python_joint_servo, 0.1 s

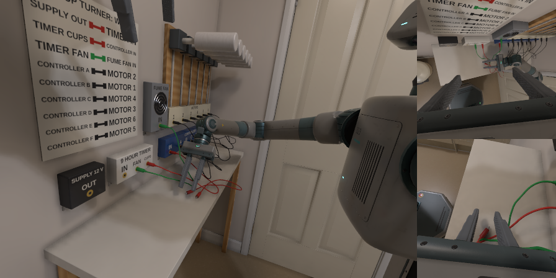R joints 69 41 -72 104 -84 66 -35, 590 -69 51, -2 60 -80, 100 3 0, 38. L joints -31 144 58 82 150 -77 41, 594 163 514, 18 -49 -85, 0 -87 50, 128. Torso joints 660. Base. Camera 336 510 403, 31 -92 -25, -93 -34 10
right.servo_j([1.207, 0.717, -1.253, 1.816, -1.459, 1.157, -0.615])
right.gripper.move(0.038)
left.servo_j([-0.547, 2.512, 1.006, 1.437, 2.613, -1.338, 0.714])
left.gripper.move(0.128)
torso.move(0.660)
base.move(0.000, 0.000, 0.000)

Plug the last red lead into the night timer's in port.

right.servo_j([1.185, 0.778, -1.251, 1.805, -1.426, 1.155, -0.697])
left.servo_j([-0.547, 2.513, 1.007, 1.434, 2.614, -1.341, 0.713])
torso.move(0.659)
